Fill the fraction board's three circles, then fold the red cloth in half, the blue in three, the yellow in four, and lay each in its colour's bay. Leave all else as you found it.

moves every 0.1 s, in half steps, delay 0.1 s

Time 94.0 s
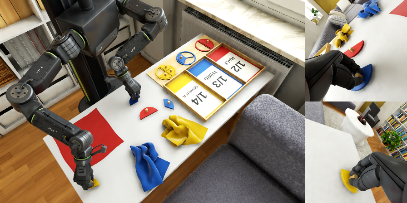C555 R428726309500600499492499400004t513531604i520546606m505548605r492534553l483533548e368664373 L466726415500600500425500566003t513470604i520454606m505453605r492466553l482467548e499659483

Rr500500498l500500498 Lr500500498l501499498
hold
Rr500500498l500501498 Lt501490497r499500498l500500498
R500492502 L500496502
R499486504 L500488502r500499498l500500498
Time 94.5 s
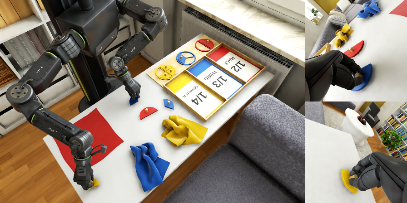C555 R428726309500600499492499400005t513530604i520546606m505548605r492534550l482533545e368664373 L466726415500600500425500566003t513470604i521455606m505453605r492466550l483466545e499659483

R499472506r500501499l500501499 L500476502e498482500
R499456508 L500460502e498468502
R498440510 L499446504e499454506
R500432512500498500500 L501438504500502500500r499499499l500499500e499450508
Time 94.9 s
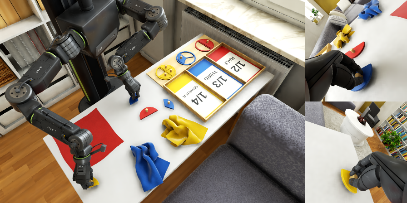C555 R429724309500600499492499400005t513530604i520546606m505548605r492534548l482534544e367664373 L466724415500600500425500566003t513470604i521455606m505453605r492465548l482466543e499657484

R506434525500494500500r500501499 L508440512500506500500e509452520
R515444543500486500500 L522450524500512500500
R525458565500476500500 L537464541500518500500
R533472589502466500500t500509497i499495498m500495498 L555478559500526500500e549460578
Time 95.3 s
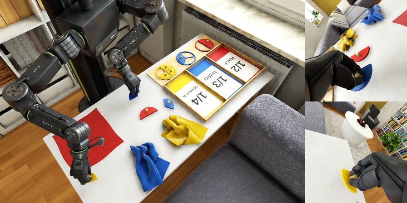C555 R429714312500600499495499400005t513530604i520546606m505548605r492536547l482535543e364664374 L467715416500600500427500568003t513470604i521455606m505453605r491465547l482465543e500650486

R540482605502458500500t500510497 L565488568500534500500e556456597
R544488616502454500500i499494498m500494498 L572492576500536500500e561470613
R546492618500452500500t501511497 L573494578500538500500e563492623
R548494620500452500500m500493497 L575496580500538502500e558502630
